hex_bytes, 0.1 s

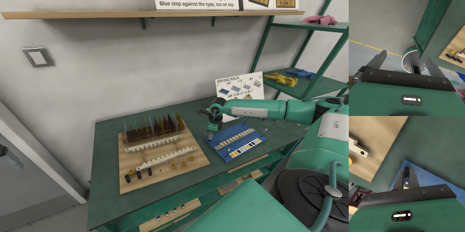R 211 573 536, -1 100 -1, 39 1 92, 17. L -508 361 186, 0 100 0, 85 0 53, 110. Base. Head -32 38. Camera 625, 0 62 78, 100 0 0

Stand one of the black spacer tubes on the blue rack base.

800800800800800800EE4800800800800800800000800800800800800
